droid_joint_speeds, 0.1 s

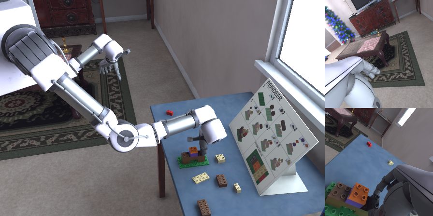R joints 23 29 65 63 -74 -67, 539 -424 805, 3 3 -100, 64 77 5, 16, tips 15 22 124, 22 62 125, 5 45 63, -12 43 56, -28 40 51. L joints 18 -1 96 140 104 -98, 521 272 865, 13 0 -99, 4 -100 0, 96, tips 15 12 123, 26 -105 124, 5 -106 125, -16 -106 122, -40 -102 103. Torso joints 493. Base. Camera -128 -1023 1664, 49 64 -59, 79 -61 -2

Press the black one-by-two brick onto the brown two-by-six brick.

[0.07, 0.02, -0.01, 0.01, -0.11, -0.04, 0.97, 0.000, -0.071, 0.010, 0.010, 0.071, 0.020, 0.000, 0.000, 0.000, 0.000, 0.000, 0.000, 0.000, 0.000, 0.000, 0.01, -0.01, -0.01, 0.00, 0.00, 0.00, 0.00, 0.000, 0.000, 0.000, 0.000, 0.000, 0.000, 0.000, 0.000, 0.000, 0.000, 0.000, 0.000, 0.000, 0.000, 0.000, 0.000, 0.000, 0.000, 0.00]
